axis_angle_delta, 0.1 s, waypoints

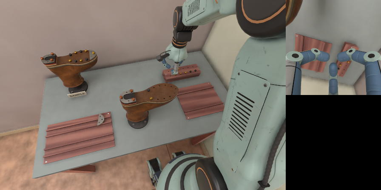R 440 -54 228, -1 1 -100, 97 -23 -1, 18, tips 0 -17 133, 15 9 133, -14 8 133. Base. Head -14 60. Camera 38 194 747, 49 -12 -86, -24 -97 0

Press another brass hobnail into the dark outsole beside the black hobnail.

position: 3.2 -3.9 -5.0; rotation: -0.09 -0.25 0.96 1.8; thumb: 0.0 0.0 0.0; index: 0.0 0.0 0.0; middle: 0.0 0.0 0.0
base: 0.0 0.0 0.0
head: -0.3 -0.2
